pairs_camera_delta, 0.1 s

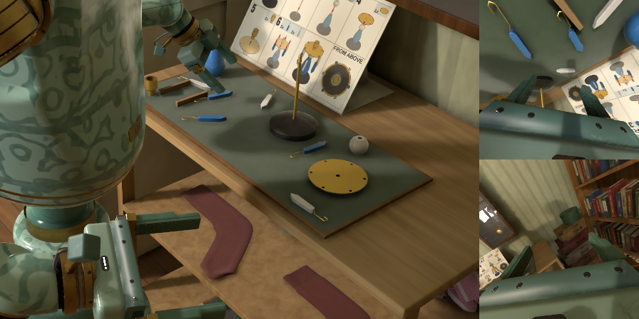R -42 116 846, 95 -7 31, 26 74 -63, 110. L -34 -197 1757, 60 61 52, 28 -77 58, 85. Base. Camera 1656, 4 -83 -56

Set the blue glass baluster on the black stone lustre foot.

R: position x=+0 y=+0 z=+0 | L: position x=-4 y=-8 z=+18 rotation rx=+15.9 ry=+1.1 rz=+12.1 | base forward=+0 left=+0 turn_left=+0.0
